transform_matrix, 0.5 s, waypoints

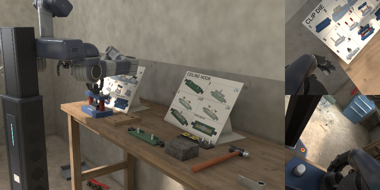R 411 112 148, 0 1 -100, -93 38 0, 38, tips 15 18 125, 24 71 126, 7 71 126, -10 40 66, -21 39 60. L 447 449 204, 0 0 -100, -91 42 0, 70, tips 15 -4 125, 24 -89 126, 7 -89 126, -10 -40 66, -22 -39 59. Base. Camera -814 -1274 526, 75 63 -22, 64 -77 0
right matrix: -0.378 -0.926 0.004 0.411 -0.926 0.378 0.014 0.112 -0.014 0.002 -1.000 0.148; gripper: 0.038; thumb: 0.015 0.018 0.125; index: 0.024 0.071 0.126; middle: 0.007 0.071 0.126; ring: -0.010 0.040 0.066; little: -0.021 0.039 0.060
left matrix: -0.421 -0.907 0.002 0.447 -0.907 0.421 0.000 0.449 -0.001 -0.002 -1.000 0.204; gripper: 0.070; thumb: 0.015 -0.004 0.125; index: 0.024 -0.089 0.126; middle: 0.007 -0.089 0.126; ring: -0.010 -0.040 0.066; little: -0.022 -0.039 0.059
base: 0.000 0.000 0.000

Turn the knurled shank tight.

right matrix: -0.915 -0.403 0.018 0.412 -0.403 0.915 0.003 0.111 -0.018 -0.005 -1.000 0.147; gripper: 0.019; thumb: 0.017 0.041 0.120; index: 0.023 0.060 0.124; middle: 0.006 0.060 0.123; ring: -0.010 0.040 0.060; little: -0.020 0.040 0.055
left matrix: -0.421 -0.907 0.002 0.448 -0.907 0.421 0.001 0.449 -0.001 -0.001 -1.000 0.203; gripper: 0.071; index: 0.024 -0.090 0.125; little: -0.021 -0.040 0.059
